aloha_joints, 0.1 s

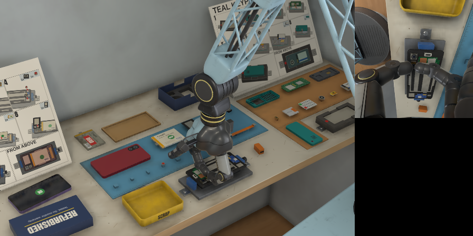R joints -14 23 -4 134 5 22 12, 512 83 895, 1 0 -100, 99 -10 1, 3, tips 0 -15 158, 30 118 163, 0 12 160, -30 120 162. Torso joints 497. Camera -302 940 1872, 61 -56 -56, -67 -74 1
[-0.250, 0.403, -0.077, 2.336, 0.083, 0.392, 0.207, 0.02, 0.000, -0.015, 0.158, 0.030, 0.118, 0.163, 0.000, 0.012, 0.160, -0.030, 0.120, 0.162, 0.497]

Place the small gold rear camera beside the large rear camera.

[-0.251, 0.408, -0.078, 2.335, 0.083, 0.389, 0.208, 0.01, 0.000, -0.014, 0.157, 0.030, 0.122, 0.159, 0.000, 0.011, 0.160, -0.030, 0.122, 0.159, 0.497]
